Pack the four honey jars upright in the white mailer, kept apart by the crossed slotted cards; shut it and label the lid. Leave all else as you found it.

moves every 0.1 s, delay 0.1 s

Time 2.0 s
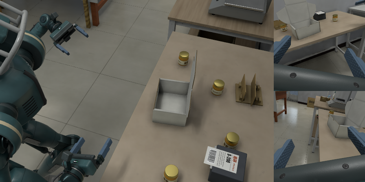C546 R463709394537507593585458469110e389757345 L431700515573514433433533433110e338739527

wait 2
L502501502501499499500
L506501506503498497500
L510501510505497495500
L514502514507496494500
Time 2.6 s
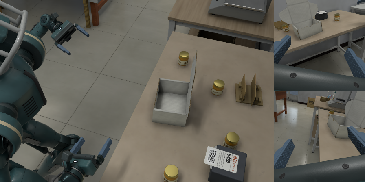C546 R463709394537507593585458469110e389757345 L433701517575513435436537433110e338740527

L518503518510495493500
L522504522513493491500
L526504526515492489500
L529504530517491488500
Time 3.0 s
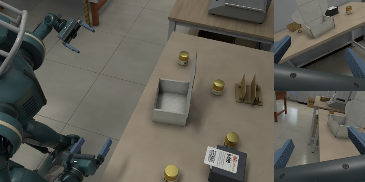C546 R463709394537507593585458469110e389757345 L442702526582514445448557437110e344742531

L532504534520490488500
L535503537523489488500
L538503541527488488500e525503513
L540502544530486488500e528503512
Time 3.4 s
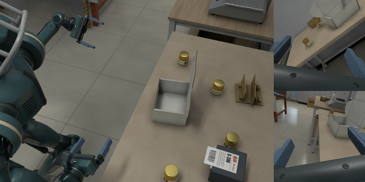C546 R463709394537507593585458469110e389757345 L457703541592513462469583454110e354743536

L542500546533485488500e529501512
L543497548535485489500e530499513
L544495549538484490500e533498513
L546492549540483490500e535497512
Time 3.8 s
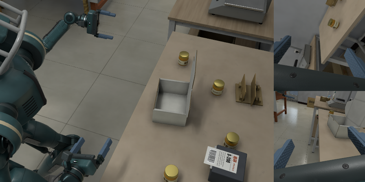C546 R463709394537507593585458469110e389757345 L475703561599510488489599496110e367743542

L548488546542482490500e537496511
L549483542544481490500e539494509
L549477533546481490500e541493508
L548472522546482490500
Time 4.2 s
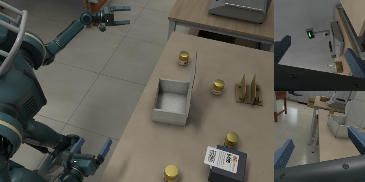C546 R463709394537507593585458469110e389757345 L492697577599497513496588547110e378741545

L546467509546483489500
L543463495548485488500
L540460482550487488500
L537458470553488488500
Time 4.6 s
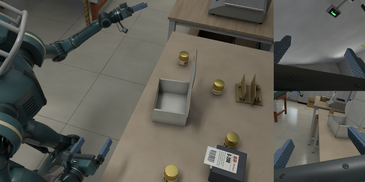C546 R463709394537507593585458469110e389757345 L513681578591465522489531594110e399735548

L533459458555489487500
L528464446557490486500
L524471438559492485500e530476501
L520480433560494485500
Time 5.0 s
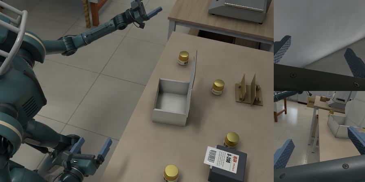C546 R463709394537507593585458469110e389757345 L526666558580440495473457586110e413725549

L516493431560497485500
L511507433561499485500
L507521438562501485500
L502534447562503486500
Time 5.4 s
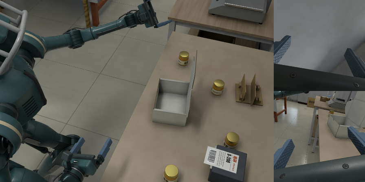C546 R463709394537507593585458469110e389757345 L531667531568451446456413524110e422714550

L499543459560506487500e514468503
L495548473557508487500
L493549485553509488500
L491549494548510490500
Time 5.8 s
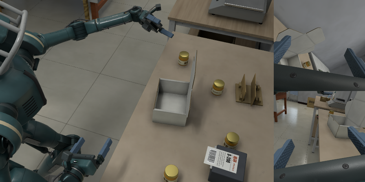C546 R463709394537507593585458469110e389757345 L530684519558492419441426466110e426705550

L490545503544512492500
L489541509540513493500
L489536514536513495500
L488531517532513496500
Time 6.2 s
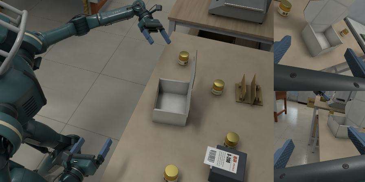C546 R463709394537507593585458469110e389757345 L526702521545538419427464442110e429697550

L488525520529512498500
L488521521526511499500
L489517521522511500500e505492496
L489514520519510501500e505495496
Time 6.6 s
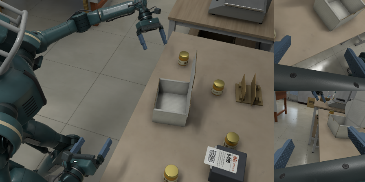C546 R463709394537507593585458469110e389757345 L520713531532569435415491448110e431691549

L491510517516508501500
L492507515513507501500
L493505513510505502500
L495504510508504502500
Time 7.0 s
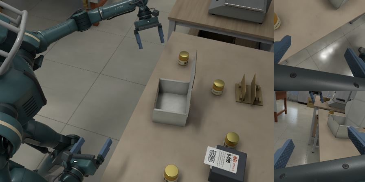C546 R463709394537507593585458469110e389757345 L517716537525581447410499456110e432689548

L497502506505503501500
L498500502
hold
hold
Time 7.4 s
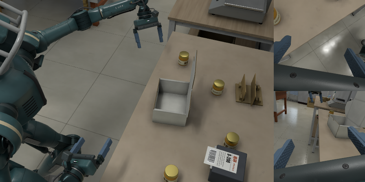C546 R463709394537507593585458469110e389757345 L516717539523584450409500458110e432688548

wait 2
B501502498
B503505494
B506510489
B509514485
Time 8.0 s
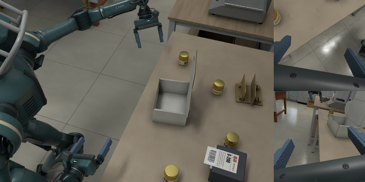C546 R463709394538507592585458468110e389757346 L518717538522584450409500459110e435688549

B511517481
B513520478
B516524474
B518527470
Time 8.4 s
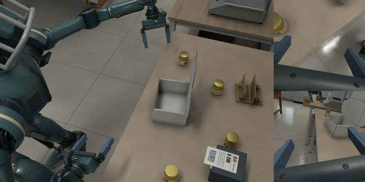C546 R465709396542507590583458464110e388757351 L526717538520584449407500464110e444688552

L501501501 B520530466
B521532464
B523534462
B524536460
